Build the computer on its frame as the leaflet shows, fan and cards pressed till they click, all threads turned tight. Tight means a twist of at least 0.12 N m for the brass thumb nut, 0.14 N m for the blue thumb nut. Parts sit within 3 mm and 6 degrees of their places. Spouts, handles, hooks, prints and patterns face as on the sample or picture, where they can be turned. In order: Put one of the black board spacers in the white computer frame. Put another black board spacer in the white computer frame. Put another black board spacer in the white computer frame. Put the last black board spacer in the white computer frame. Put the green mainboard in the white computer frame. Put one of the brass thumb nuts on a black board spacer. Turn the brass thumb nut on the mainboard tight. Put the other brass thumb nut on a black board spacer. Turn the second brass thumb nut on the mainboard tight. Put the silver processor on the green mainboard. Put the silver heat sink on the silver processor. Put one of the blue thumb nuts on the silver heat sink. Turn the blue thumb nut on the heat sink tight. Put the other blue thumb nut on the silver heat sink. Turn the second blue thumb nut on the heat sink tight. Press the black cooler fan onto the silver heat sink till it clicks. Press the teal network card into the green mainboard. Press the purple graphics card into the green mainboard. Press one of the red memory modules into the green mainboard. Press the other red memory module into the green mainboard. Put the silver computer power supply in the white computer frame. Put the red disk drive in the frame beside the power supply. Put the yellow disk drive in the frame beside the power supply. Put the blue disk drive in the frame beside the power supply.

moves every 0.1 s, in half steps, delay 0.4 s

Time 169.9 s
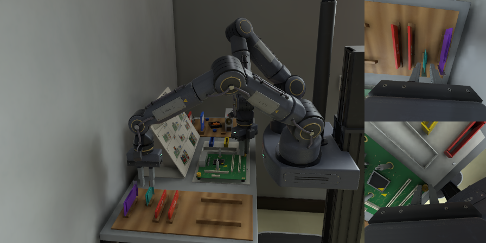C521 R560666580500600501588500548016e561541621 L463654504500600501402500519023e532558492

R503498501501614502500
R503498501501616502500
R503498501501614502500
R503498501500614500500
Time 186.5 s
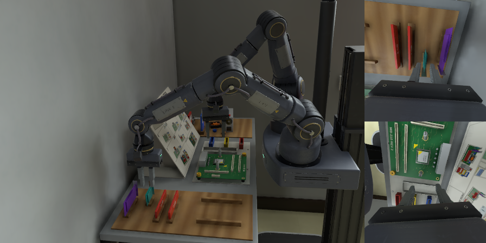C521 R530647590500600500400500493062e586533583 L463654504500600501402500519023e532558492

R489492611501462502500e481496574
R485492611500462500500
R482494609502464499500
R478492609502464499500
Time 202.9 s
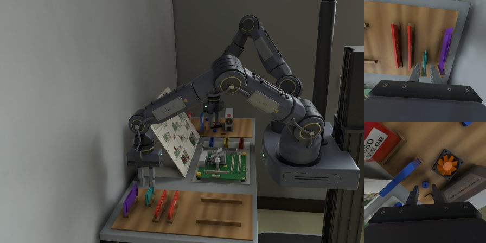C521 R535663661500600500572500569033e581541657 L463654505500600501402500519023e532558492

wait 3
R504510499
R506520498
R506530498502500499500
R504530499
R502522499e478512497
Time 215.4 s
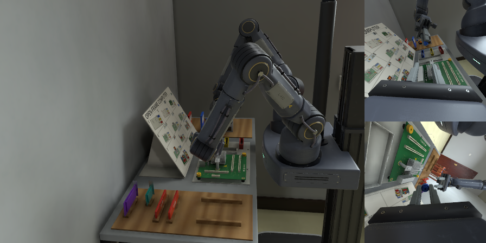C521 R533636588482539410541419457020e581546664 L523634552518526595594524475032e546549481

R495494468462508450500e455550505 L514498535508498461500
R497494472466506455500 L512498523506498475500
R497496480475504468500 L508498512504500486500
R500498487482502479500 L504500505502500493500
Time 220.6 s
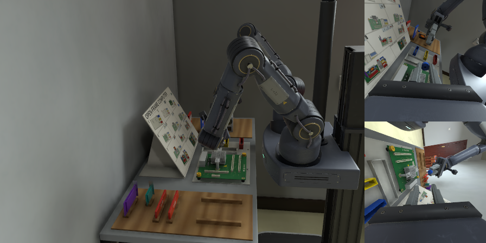C521 R535635606482529406498404471033e583549670 L530638566518543589595468496020e546543492

R507504616552464535500 L497512472431500515500
R502508613551460531500 L497508473437500513500
R498510613549456528500 L501508477444498510500
R492514614550454523500 L500512481456498508500
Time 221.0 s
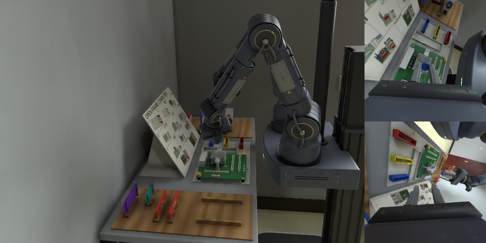C521 R538635629484556419532425442033e594540665 L529642561512582556597480510020e561530503

R487516612547452522500 L499518485472500505500
R481520614548450518500 L502526489484500503500
R479522613547448514500 L502528493492500503500
R476522609546448510500 L503522497
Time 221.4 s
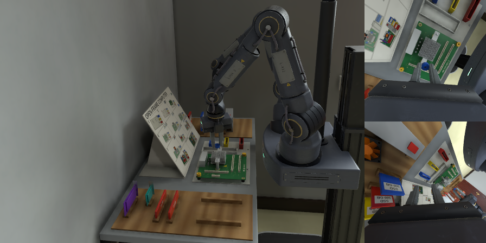C521 R539637654489579440564460434032e598538663 L529644556503599515599495516020e570526521

R476520605544448506500 L504514499
R479520587537456502500
R484522571530464501500
R488530553523472499500
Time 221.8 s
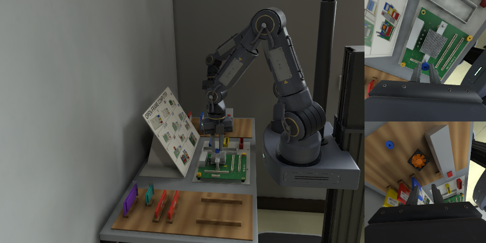C521 R535641678494594466588489453032e594541665 L528649554500600500599500516020e569527531

R492542539516480499500
R495558523510488499500
R498568513506492500500
R499558504
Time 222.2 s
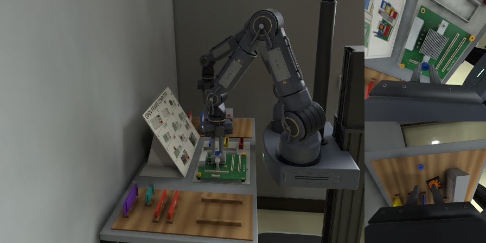C521 R531645698499600491599500483032e589545668 L528651554499600500599501516020e568528532

R500540500
R501520497
R501512497 L501500497
hold
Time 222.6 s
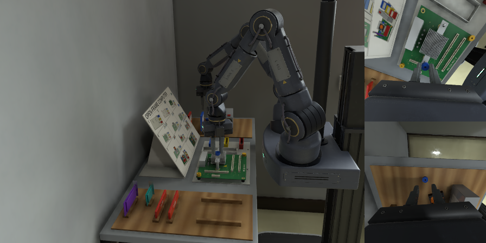C521 R530657704500600499600500494032e583551671 L529651554500600500599500516020e568528532

hold
hold
hold
hold
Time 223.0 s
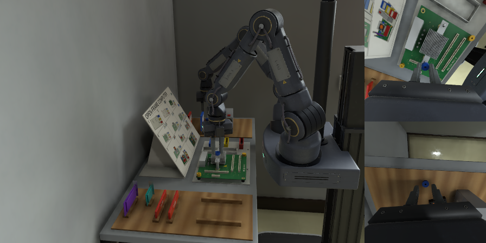C521 R529663704500600500600500494032e581554673 L529651554500600500599500516020e568528532

R501496496
L501500496
R503496495
hold
R501498497
L502498499
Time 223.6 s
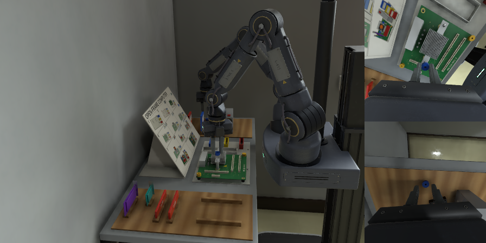C521 R529663704500600500600500494032e581554673 L528651554500600500599500516020e568528532

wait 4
L501508497499500498500
L501518496
L499524496
L501522497
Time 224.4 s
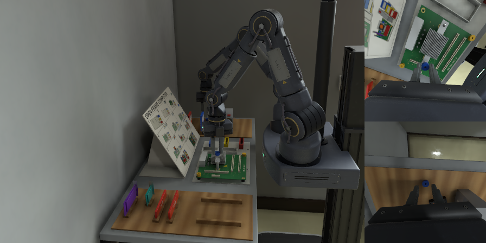C521 R529663704500600500600500494032e581554673 L528651554500600500599500516020e568528532

L502518499
L504512499
hold
hold
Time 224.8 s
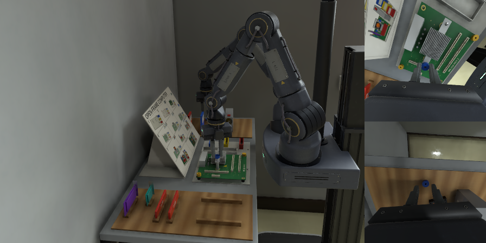C521 R529663704500600500600500494032e581554673 L528655554501600500599500516020e566529534

hold
L504502499
L504492499
L504484499
L501478497
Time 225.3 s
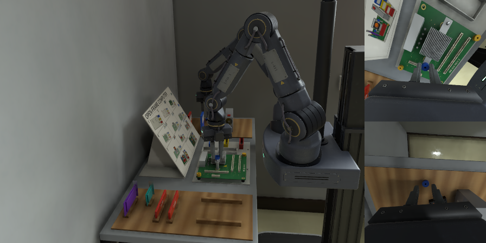C521 R529663704500600500600500494032e581554673 L528656554500600500599500516020e564530535

L501482497
L499490498
hold
L501498497
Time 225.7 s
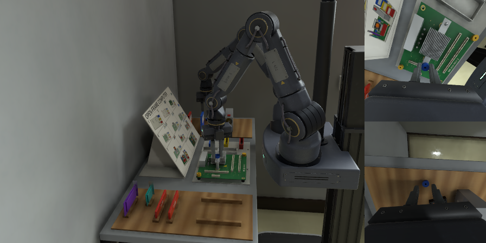C521 R529663704500600500600500494032e581554673 L528654554500600500599500516019e566529534

hold
hold
hold
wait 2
L502506499
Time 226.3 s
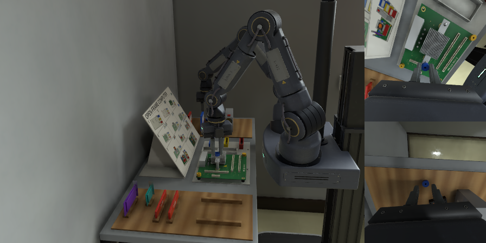C521 R529663704500600500600500494032e581554673 L528652554500600500599500516019e567528533

L501514502
L501520502
L502520499
L501514497
L501508497
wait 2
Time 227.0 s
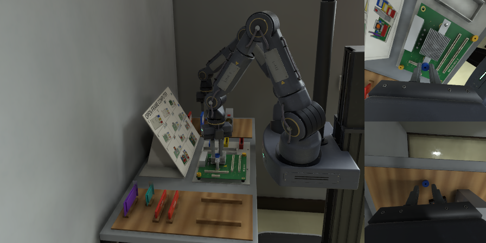C521 R529663704500600500600500494032e581554673 L528654555500600500599500516019e565530535

L501500497
L501492497
L501484497
L503478497
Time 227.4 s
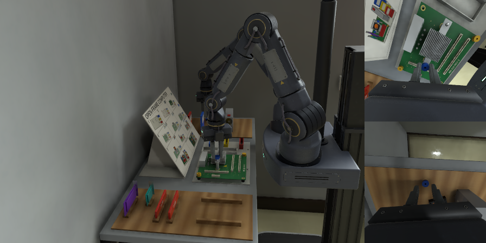C521 R529663704500600500600500494032e581554673 L528656555500600500599500516019e564530536

L501482497
L501488497
hold
hold
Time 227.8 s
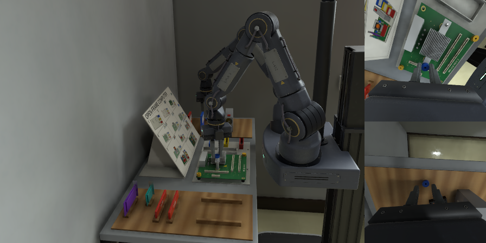C521 R529663704500600500600500494032e581554673 L528654554500600500599500516019e566530535

hold
hold
hold
hold
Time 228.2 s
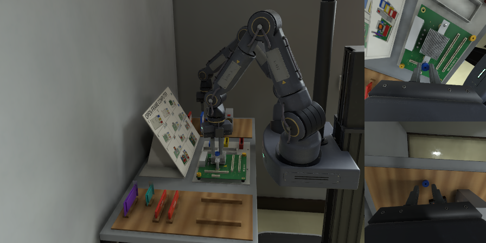C521 R529663704500600500600500494032e581554673 L528652554500600500599500516019e567529533

L503508501
L503516501501500502500
L502520499
L502518499
L502514499
L502510499
L501508497
hold
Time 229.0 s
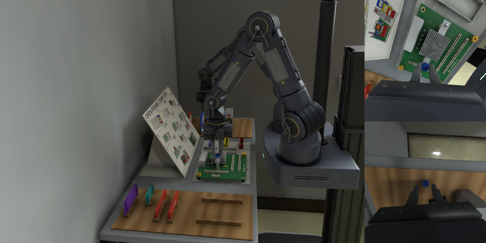C521 R529663704500600500600500494032e581554673 L528655555500600500599500516019e566530535

hold
hold
L501500497
L501492497
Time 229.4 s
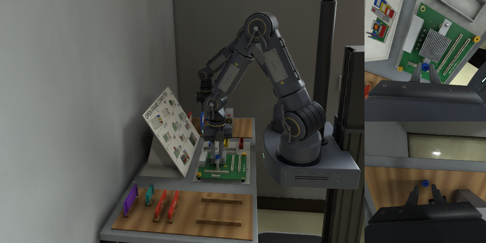C521 R529663704500600500600500494032e581554673 L528656555499600500599501516020e565530536

L501484497
L501478497
L502482499
L502488499
L501494497
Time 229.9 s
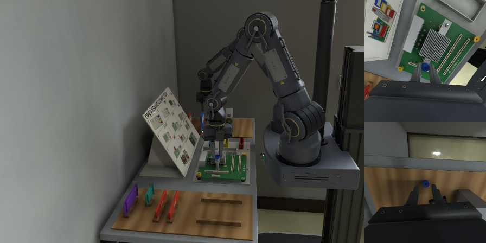C521 R529663704500600500600500494032e581554673 L528655555500600500599500516019e565530536

hold
hold
hold
hold
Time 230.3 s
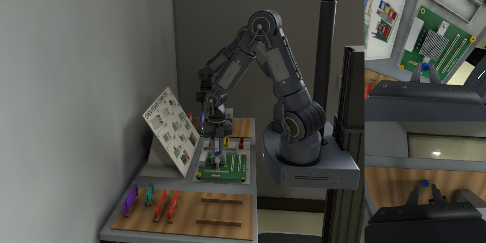C521 R529663704500600500600500494032e581554673 L528652555500600500599500516019e568529534

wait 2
L501508496502500499500
L503514495
L503520495
L501518497500500500500
L501514497
L500508500
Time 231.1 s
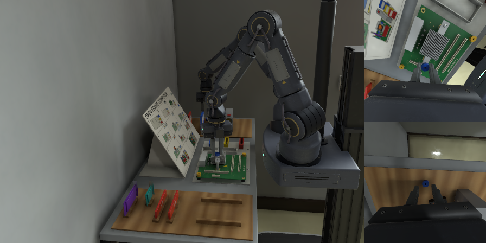C521 R529663704500600500600500494032e581554673 L528653554500600500599500516019e567529534

hold
hold
hold
hold
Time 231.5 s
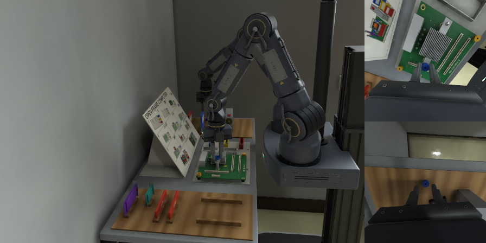C521 R529663704500600500600500494032e581554673 L528656554500600500599500516019e564530536

hold
L501498497500518500500
L502498499500540500500
L502498499500572500500
L502498499500596500500
L504498499502610499500
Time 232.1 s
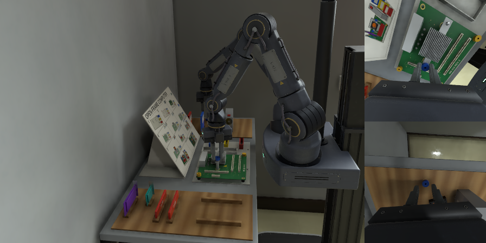C521 R529663704500600500600500494032e581554673 L528657554500600500599500516019e564531536

L504498499502612499500
L504498499502612499500
L506498498502614499500
L505498496502612499500
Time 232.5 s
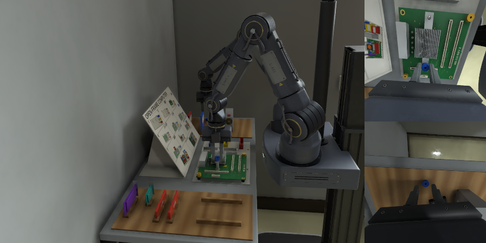C521 R529663704500600500600500494032e581554673 L528657554500600500595500470019e561531532

L505498496502612499500
L505498496502612499500
L505498496502614499500
L504498494500612500500
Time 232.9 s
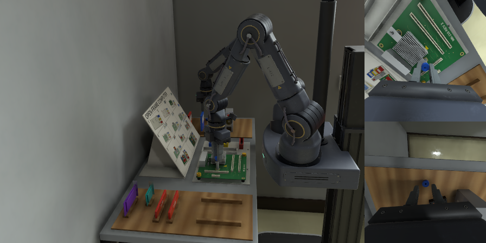C521 R529663704500600500600500494032e581554673 L529657554500600500544500410019e557532524

L504498494500612500500
L504498494500612500500
L504498492500612500500
L504500492500612500500
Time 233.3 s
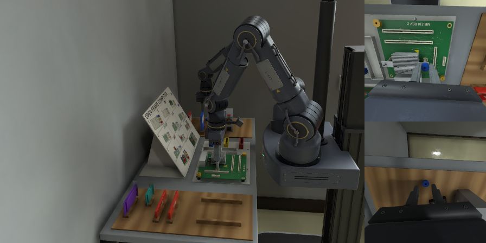C521 R529663704500600500600500494032e581554673 L529657554500600500464500407019e553533517

L502500493500612500500e477520463
L502500493500612500500
L502500493500614500500
L502500493498614501500
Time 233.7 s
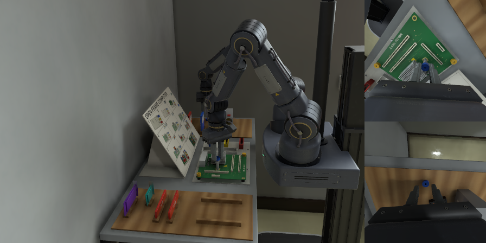C521 R529663704500600500600500494032e581554673 L528657554500600501408500461019e550536511

L500500494498612501500
L500500494498612501500
L500500494500612500500
L498500494501612502500
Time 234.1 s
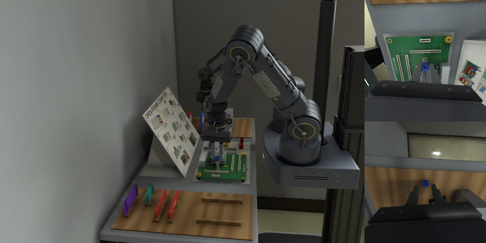C521 R529663704500600500600500494032e581554673 L528657554500600501408500540019e546540504

L499500496501608502500
L499500496501586502500
L499500496500556500510
L499500496500528500507
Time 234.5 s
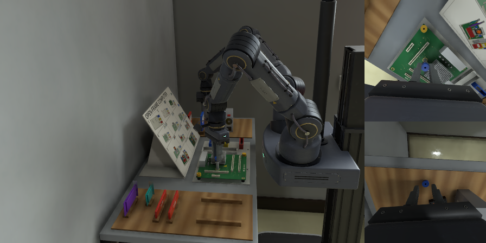C521 R529663704500600500600500494032e581554673 L528657554501600501466500594019e542544499

hold
hold
hold
hold
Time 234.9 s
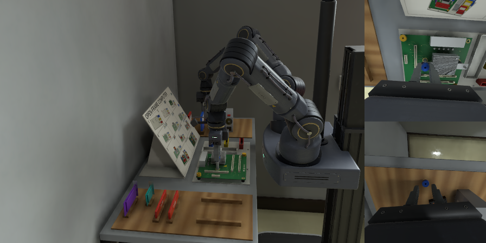C521 R529663704500600500600500494032e581554673 L528657554501600501527499596019e540547496

L503498497
hold
hold
hold
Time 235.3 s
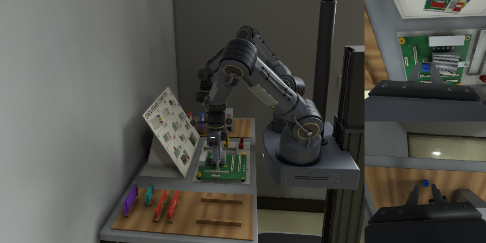C521 R529663704500600500600500494032e581554673 L528657554501600501531499595026e540548495

L502500499500472500500
L503500497500440500500
L503500497498410501500
L503498497498396501500
L503498497500386500500
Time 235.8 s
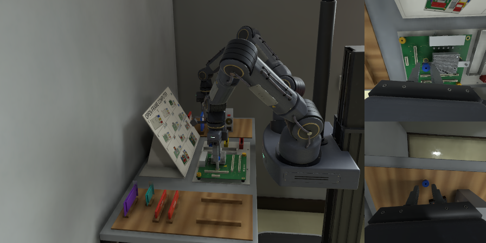C521 R529663704500600500600500494032e581554673 L528657554501600501531499595026e540547495

L503500497500386500500
L503500497500384500500
L504498499500384500500
L504498499500384500500e514486523
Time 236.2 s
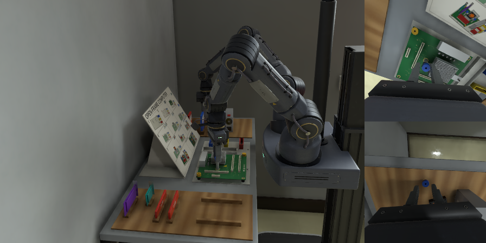C521 R529663704500600500600500494032e581554673 L528657554500600500474500597026e542544499

L504500499499384498500
L504500499499384498500
L503498501500386500500
L503498501500386500500
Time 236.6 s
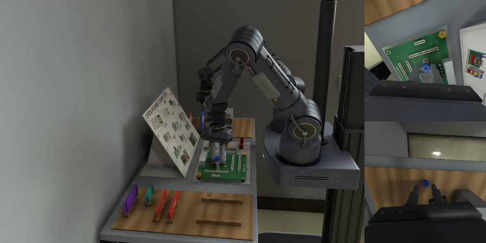C521 R529663704500600500600500494032e581554673 L529657553500600501412500547026e546540504

L502500499500384500500
L502500499500382500500
L502500499499384498500
L502500499499386498500
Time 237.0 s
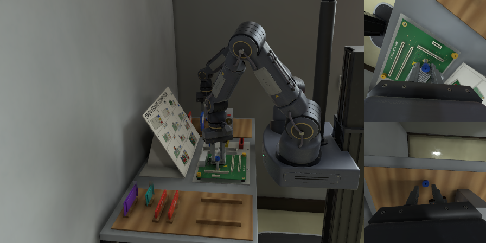C521 R529663704500600500600500494032e581554673 L529657554500600501406501466026e549537510

L499500498500384500500
L500498500500386500500
L501498497500386500500
L501500497500384500500
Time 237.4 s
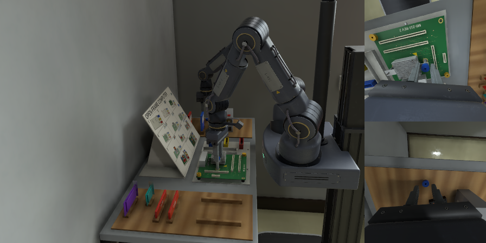C521 R529663704500600500600500494032e581554673 L529657554500600501461501408026e553534516

L501500497499386498500
L501500497499384498500e516498535
L501498497500386500500
L501500497498388501500
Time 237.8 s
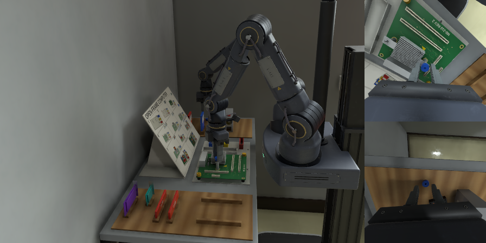C521 R529663704500600500600500494032e581554673 L529657554500600501543501410026e557532524

L501500497498388501500
L500500500500402500500
L501498497500422500494
L501498497500456500500
